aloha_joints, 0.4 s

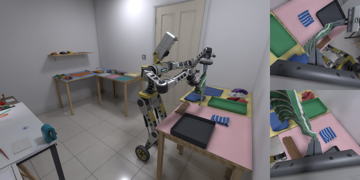R joints 78 33 -71 113 -113 67 4, 471 8 1032, 42 53 -73, 90 -34 27, 2. L joints 92 53 -56 95 107 -103 1, 448 218 1150, 11 -40 -91, -75 -63 19, 2. Torso joints 404. Base. Camera 762 -1213 1429, -61 71 -34, 76 65 -2
[1.603, 0.924, -0.985, 1.659, 1.874, -1.801, 0.020, 0.02, 1.366, 0.584, -1.240, 1.978, -1.975, 1.164, 0.073, 0.02, 0.404, 0.000, 0.000, 0.000]

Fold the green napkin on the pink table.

[1.556, 0.975, -0.967, 1.752, 1.827, -1.764, -0.158, 0.00, 1.467, 0.539, -1.262, 1.958, -1.897, 1.320, 0.022, 0.00, 0.404, 0.000, 0.000, 0.000]
